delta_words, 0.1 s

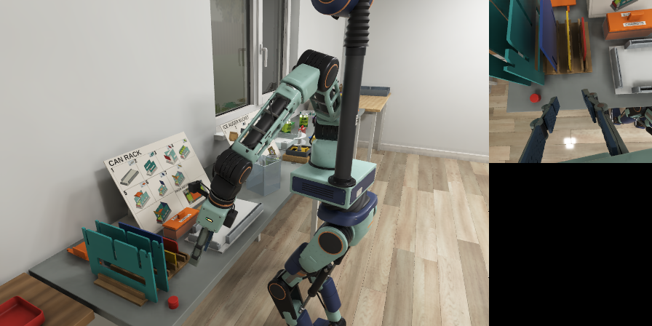R -128 518 705, -35 92 16, 29 -6 95, 52. Base. Camera 620, -1 35 94, 100 2 0

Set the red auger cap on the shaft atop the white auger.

R left 14 down 13 near 50 tipnear 1 cw 4 tipleft 3 B500500500
